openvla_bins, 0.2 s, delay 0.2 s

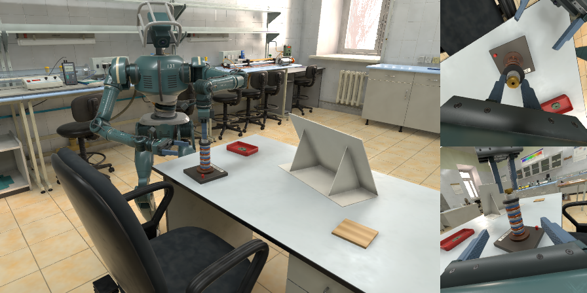R -180 10 1413, 95 10 -28, -30 34 -89, 110. L -69 -52 1352, 1 94 35, -3 -35 93, 33. Base. Camera 618, 0 -94 -35

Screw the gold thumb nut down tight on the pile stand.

128 128 128 128 128 128 254 128 128 128 129 49 98 77 128 128 128
